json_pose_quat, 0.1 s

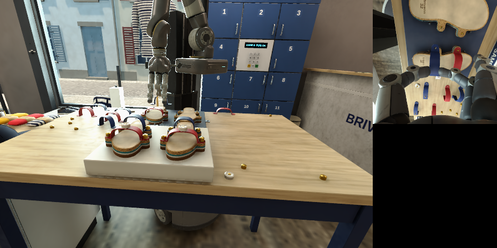R 98 -323 115, 1 0 -100, 69 -73 0, 16, tips 0 -22 158, 30 99 175, 0 18 159, -30 105 172. Base. Camera 757 -825 284, -65 67 -36, 71 70 3
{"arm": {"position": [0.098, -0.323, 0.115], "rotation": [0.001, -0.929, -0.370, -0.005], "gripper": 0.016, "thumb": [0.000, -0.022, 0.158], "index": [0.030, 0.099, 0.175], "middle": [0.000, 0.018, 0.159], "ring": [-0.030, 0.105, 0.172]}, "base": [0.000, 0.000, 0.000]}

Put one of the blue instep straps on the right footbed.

{"arm": {"position": [0.083, -0.328, 0.106], "rotation": [0.003, -0.937, -0.349, 0.001], "gripper": 0.002, "thumb": [0.000, -0.017, 0.155], "middle": [0.000, 0.012, 0.156], "ring": [-0.030, 0.109, 0.170]}, "base": [0.000, 0.000, 0.001]}
